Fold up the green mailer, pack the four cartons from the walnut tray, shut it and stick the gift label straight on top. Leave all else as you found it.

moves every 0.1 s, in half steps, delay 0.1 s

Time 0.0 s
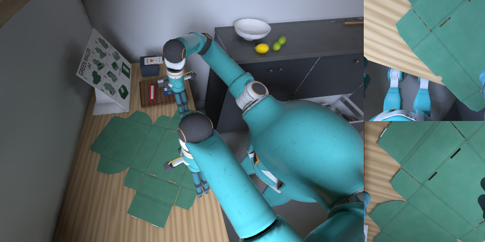C553 R490636375500600500544500410126t500425646i512574647m488574647e520606437 L504636299500600500455500589126t500575645i512426647m488426647e546591239

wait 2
L501502503503500499500
L504504506508502496500
L507506511512504492500e503502493
L509508516517504489500e501504492
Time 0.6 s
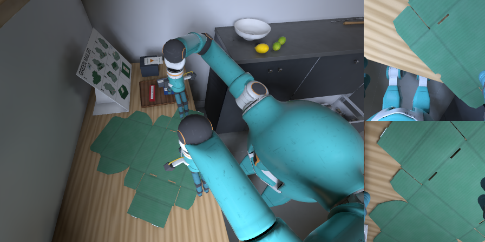C553 R490636375500600500544500410126t500425646i512574647m488574647e520606437 L505637301503600505456497590126t500575645i512426647m488426647e546592238

L511506521521502489500e500510487
L512506524526504486500e501518481
L514504526533504485500e501516479
L514498531539502482500e501516479
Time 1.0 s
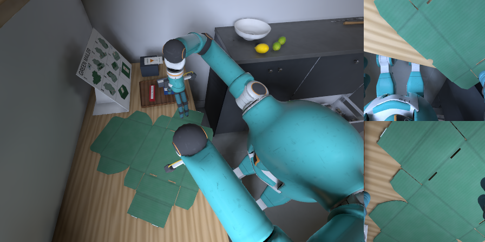C553 R490636375500600500544500410126t500425646i512574647m488574647e520606437 L507638306513596524458483589126t500575645i512426647m488426647e546595235

L513494535543500482500e503520475
L508486537547498481500e503522474
L502478535552494481500e504524472
L494468532554490482500e507526469
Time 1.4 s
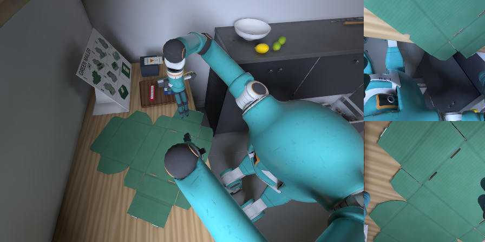C553 R490636375500600500544500410126t500425646i512574647m488574647e520606437 L510634315524580555453460578126t500575645i512426647m488426647e546599229

L485460529558484483500e508528467
L471450521559480484500e508532467
L456446509560474482500e511534466
L440442495560466482500e514536463
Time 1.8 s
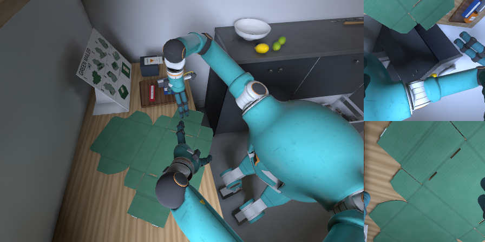C553 R490636375500600500544500410126t500425646i512574647m488574647e520606437 L504623320522546586437439548126t500575645i512426647m488426647e548606222

L424442480560460482500e516534463
L411446463558454483500e518532464
L398458441554448482500e520534465
L388474418549444478500e520538465
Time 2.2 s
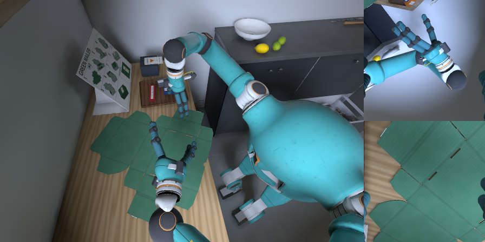C553 R490637375500600500544500410126t500425646i512574647m488574647e520606437 L481611310488500599420440490126t500575645i512426647m488426647e552612215

L378488397544438474500e521534465
L378498380538434472500e525526467
L382522364533432469500e525530469
L391532353527432467500e526524471
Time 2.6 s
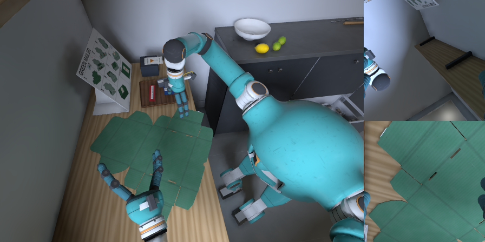C553 R490636375500600500544500410126t500425646i512574647m488574647e520606437 L454612282441483579428467439126t500575645i512426647m488426647e557619208

L401542342521432465500e527516474
L419544340517434461500e523506479
L436548344513440458500e520506482
L456544355510446457500e521498484
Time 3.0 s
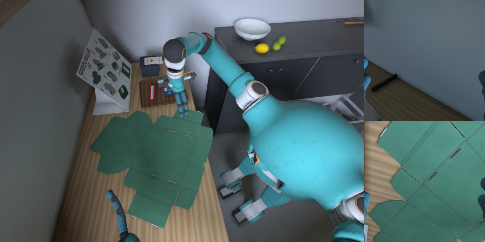C553 R490636375500600500544500410126t500425646i512574647m488574647e521606437 L438620252411495546455490412126t500575645i512426647m488426647e561620203

L474542371509454454500e517494489
L494528391508462456500e512486492
L510534410509470454500e512490492
L520528424510478457500
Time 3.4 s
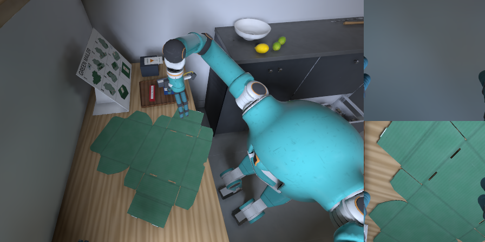C553 R490636375500600500544500410126t500425646i512574647m488574647e520606437 L436629227405524519482506402126t500575645i512426647m488426647e565619201

L528528442512484457500
L536524456513490460500
L542524467511494464500
L544524474513498466500
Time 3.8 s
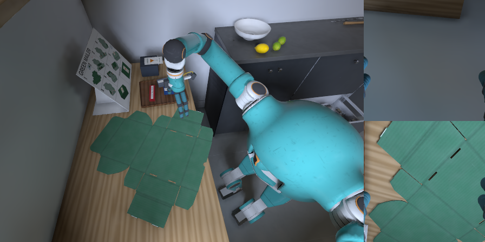C553 R490636375500600500544500410126t500425646i512574647m488574647e520606437 L445636216416551516494520402126t500575645i512426647m488426647e568616200

L543518482511500470500
L544516486510502472500
L541512492511502476500
L536508494510502480500
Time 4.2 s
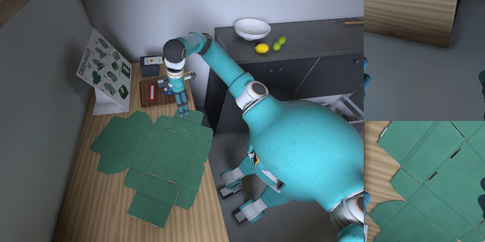C553 R490636375500600500544500410126t500425646i512574647m488574647e520606437 L453640213426564521498528404126t500575645i512426647m488426647e570615198

L531508497508504484500
L524504498507504488500
L518504498506502489500
L513502500503502493500
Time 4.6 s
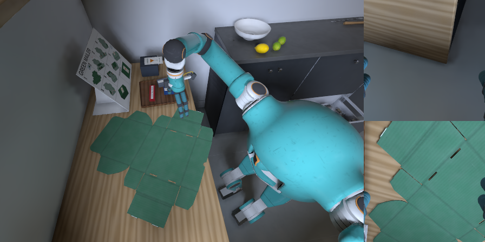C553 R490636375500600500544500410126t500425646i512574647m488574647e520606437 L459641213433570526499534406126t500575645i512426647m488426647e572614197

L506500500
hold
hold
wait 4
R497500501499502502500
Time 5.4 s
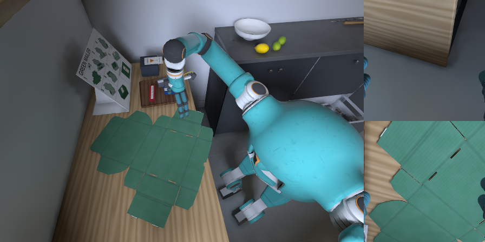C553 R490636375500600500544500410126t500425646i512574647m488574647e520606437 L460641213434571526498534406126t500575645i512426647m488426647e572614197

R495502502499504502500
R495502502497506501500
R495502502497506501500
R492502504499506504500
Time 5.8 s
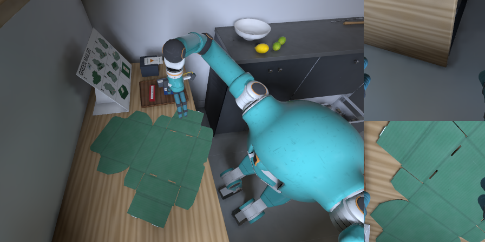C553 R489637375499600498541499409126t500425646i512574647m488574647e521606437 L460641213434571526498534406126t500575645i512426647m488426647e572614197

R490504503499506504500e500510504
R490504503497508503500e500512504
R490504503495510502500e502510505
R490504505495510502500e504508506 L500500500
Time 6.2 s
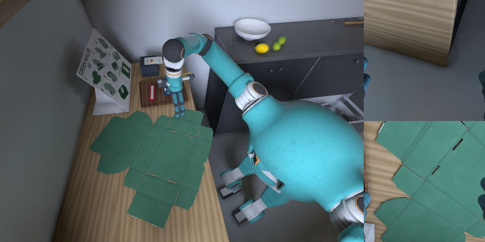C553 R487637376496600496535498406126t500425646i512574647m488574647e522608438 L460641213434571526498534406126t500575645i512426647m488426647e572614197

R488504504496510505500e502510505
R486506503496510505500e500512504
R484508503494512504500e502510505
R484508503492512504500e502512505
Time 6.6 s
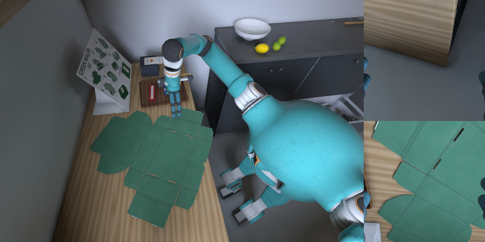C553 R483639376492599493527495404126t500425646i512574647m488574647e522610439 L460641213434571526498534406126t500575645i512426647m488426647e572614197

R484510503492512504500e502518507
R482510502492512504500e499518504
R479510499492514504500e497518503
R480512497492514504500e498522506
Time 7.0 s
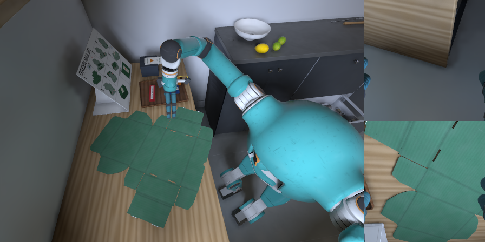C553 R480641377490599488519490402126t500425646i512574647m488574647e522614441 L460641213434571526498534406126t500575645i512426647m488426647e572614197

R480514497490512503500e495524502
R479514494490512503500e495522502
R478514492490512503500e495522502
R476516489490512503500e488528498
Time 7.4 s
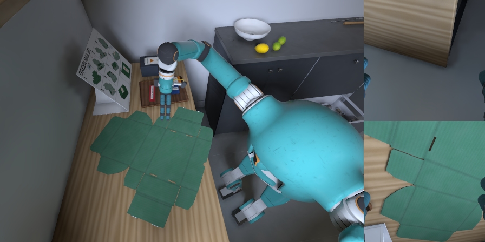C553 R474644375486597482509483402126t500425646i512574647m488574647e521619441 L460641213434571526498534406126t500575645i512426647m488426647e572614197

R476516485489512502500e486532497
R475516480489512502500e488528498
R476516478489510502500e484524492
R476514474489508502500e479526488
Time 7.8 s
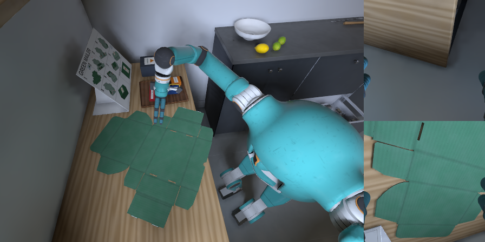C553 R470648371483596476502476403126t500425646i512574647m488574647e518625440 L460641213434571526499534406126t500575645i512426647m488426647e572614197

R474514471489508500500e479524488
R477516466489508500500e479526488
R478514462489506502500e475524482
R477510457489506502500e473522481
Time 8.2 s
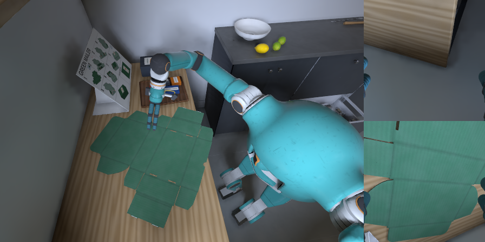C553 R464651363481593469497468405126t500425646i512574647m488574647e513630437 L460641213434571526499534406126t500575645i512426647m488426647e572614197

R477508453491506501500e470520476 Le500500500
R480508450491504501500e469516474
R482506446491502501500e468516471
R484506445493502502500e467514468
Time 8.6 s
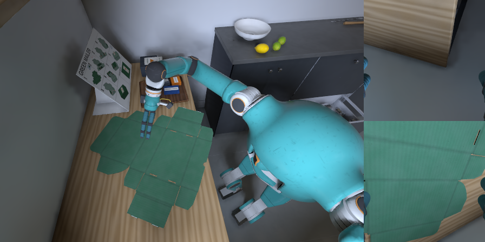C553 R460652352480591464494462408126t500425646i512574647m488574647e506633431 L460641213434571526499534406126t500575645i512426647m488426647e572614197

R487502442493502502500
R491504439493500502500
R493500438495500502500e471498468
R498500437e469494463
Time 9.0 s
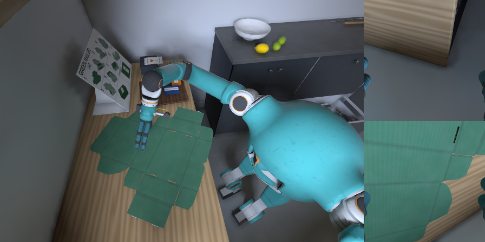C553 R458653339479589460494458409126t500425646i512574647m488574647e499634423 L460641213434571526499534406126t500575645i512426647m488426647e572614197

R500500438499502502500e470488461
R502500439e472488462
R505496442499500504500e475484463
R506496443499500504500e478480466
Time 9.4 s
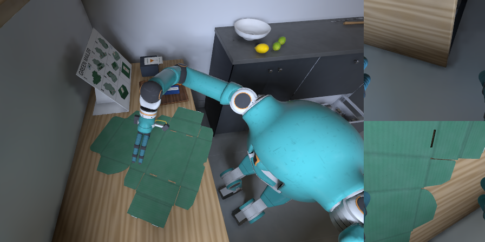C553 R458653326477589461494458409126t500425646i512574647m488574647e492631414 L460641213434571526499534406126t500575645i512426647m488426647e572614197

R508494445500500504500e479476464
R508492450502500505500e481474465
R507490452502500507500e484470464 Le500502500
R509490454502500507500e485466467
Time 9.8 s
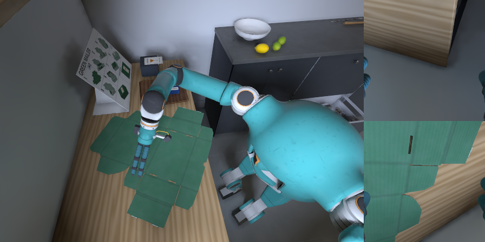C553 R460651313472588462496459409126t500425646i512574647m488574647e488625406 L460641213434571526498534406126t500575645i512426647m488426647e572614197

R509490459504500508500e488466468 Le500502500
R508490462504502508500e491466467
R506488466503502510500e493466472
R505488470503502510500e496466477
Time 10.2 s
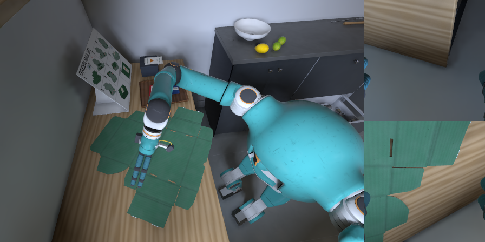C553 R461648306466587465497462408126t500425646i512574647m488574647e486618399 L460641213434571526499534406126t500575645i512426647m488426647e571615197

R503486474503502510500e496468475
R504488478503502510500e499466478
R503490480503502510500e501468481
R502486484502502507500e503468482
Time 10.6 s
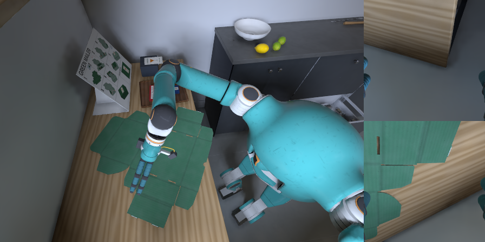C553 R462646301460585467498463407126t500425646i512574647m488574647e486610394 L460641213434571526498534406126t500575645i512426647m488426647e572614197

R501488485502502507500e503472486
R500488487502502507500e504472489
R502488490502502507500e505472487
R498490493502504507500e504476489
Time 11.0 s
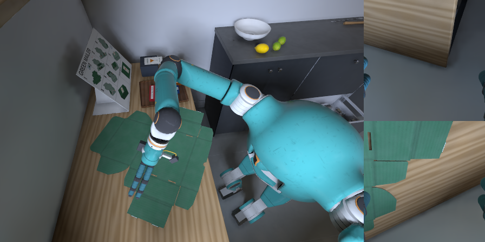C553 R462643299455584469499464407126t500425646i512574647m488574647e486604391 L460641213434571526498534406126t500575645i512426647m488426647e572614197

R498492493502502507500e503482491
R500492494502502507500e503484491
R500494496e503488493
R499494497501502503500e503488497
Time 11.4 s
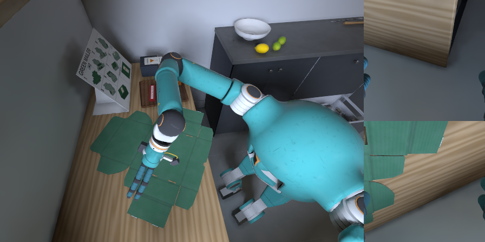C553 R461642297451582471498465406126t500425646i512574647m488574647e487601389 L460641213434571526498534406126t500575645i512426647m488426647e571615197

R498494499e503490497
R500496500501500503500e503492499
hold
hold
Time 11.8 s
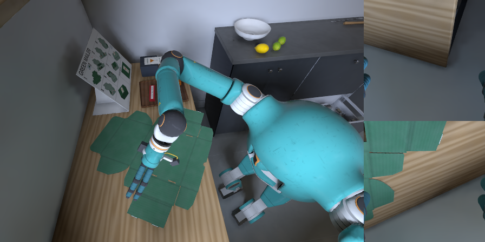C553 R461641297450582471499466406126t500425646i512574647m488574647e488599389 L460641213434571526498534406126t500575645i512426647m488426647e572614197

hold
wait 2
B495498495
B483495485
B469490472
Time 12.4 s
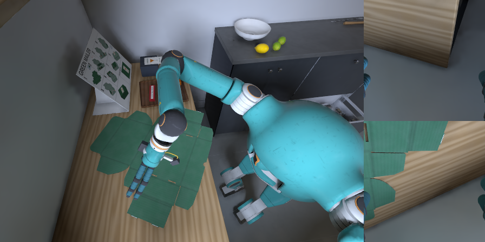C553 R463641304449582473496467406126t500425646i512574647m488574647e491599393 L459642219435571529496534406126t500575645i512426647m488426647e571615200

B457487460
B448484452
B443483447
B442483447
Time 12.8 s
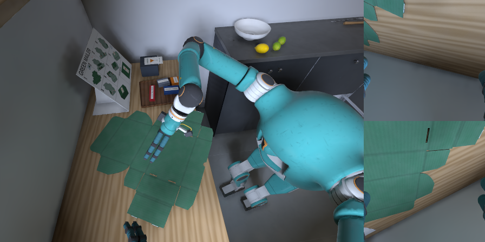C553 R476641337446582479484466407126t500425646i512574647m488574647e517599423 L462641254439571536484534407126t500575645i512426647m488426647e570615221

B445484449
B451486454
B461488463
B472491474
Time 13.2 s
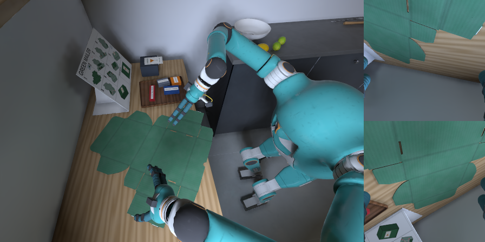C553 R496641371443581487472466410126t500425646i512574647m488574647e548599450 L471641290445571544471534410126t500575645i512426647m488426647e573614243

B486496486
hold
hold
hold
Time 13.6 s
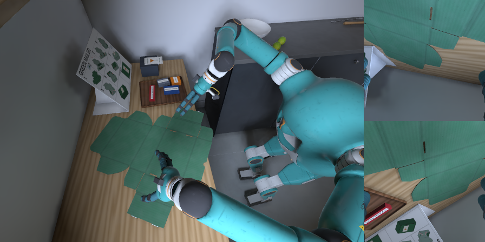C553 R499641375443582489469466411126t500425646i512574647m488574647e553599454 L472641295446571546469534411126t500575645i512426647m488426647e573614246

hold
R502498501
hold
hold
